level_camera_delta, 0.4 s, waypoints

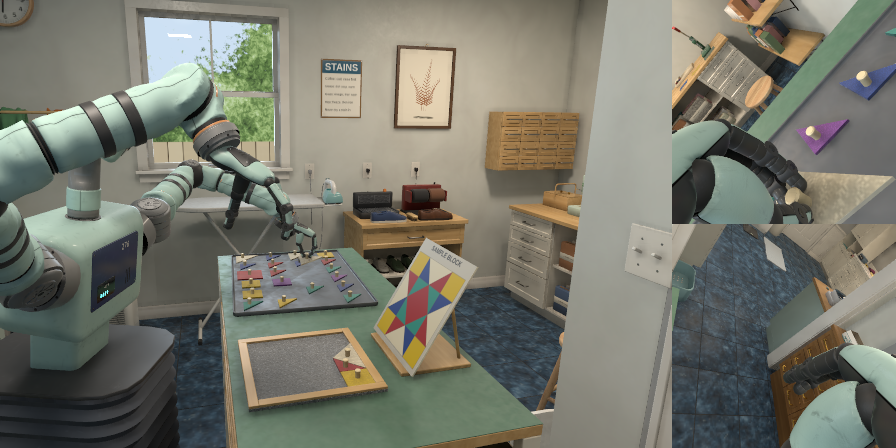R -109 160 655, 0 100 0, 91 0 -42, 81, tips 13 -10 103, 18 89 104, 3 90 105. L -93 471 1545, 1 100 0, -98 1 -21, 6, tips 13 -30 104, 21 -49 105, 5 -46 105. Base. Camera 1447, 0 23 97, 100 -1 0

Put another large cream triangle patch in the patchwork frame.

R501500499t500500500 L540498362500516498498t500499499i500501500m500501500 B500500500
